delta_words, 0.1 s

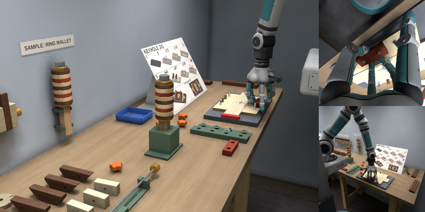R 412 423 1303, 1 100 0, -90 1 44, 26, tips 0 -22 147, 98 -32 141, 13 16 146, -12 16 146, -89 -29 145. Base. Camera 1309, 0 32 95, 100 1 0

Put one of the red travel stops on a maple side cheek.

R down 1 close 14t500499500i501500500m500499500r500499500l500500500 B500500500
